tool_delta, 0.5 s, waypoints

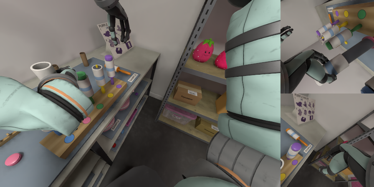R -64 129 380, 0 100 0, 53 0 85, 27, tips 13 20 105, 18 59 105, 4 59 105. L -244 204 224, -92 30 26, -27 0 -96, 38, tips 12 -15 104, 18 -65 106, 3 -66 105. Base. Head -29 37. Camera 1304, 7 73 68, 100 -10 0

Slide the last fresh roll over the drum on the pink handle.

R500500500500500500499t500500500i500500501m500500500 L503500501500500500485t501495500i500504500m500502499 B500500500
